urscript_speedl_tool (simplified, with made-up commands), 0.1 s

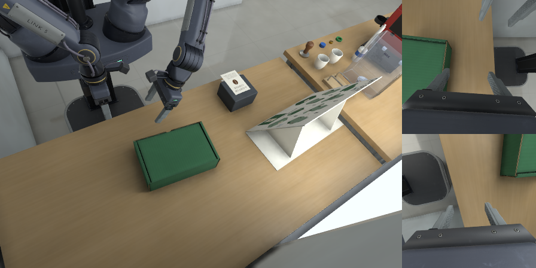R -218 700 487, 6 99 -13, 42 -14 -90, 70. L -59 694 496, -43 88 -20, -43 0 90, 86. Base. Camera 817, 13 85 50, 99 -15 0

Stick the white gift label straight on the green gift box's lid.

right: speedl(in_tool([0.018, 0.197, 0.013, 0.12, 0.13, 0.01]), a=5)
right: rq_move(186)
left: speedl(in_tool([-0.158, 0.078, -0.091, 0.62, -0.27, 0.03]), a=5)
left: rq_move(149)
set_base([0.000, 0.000, 0.00])
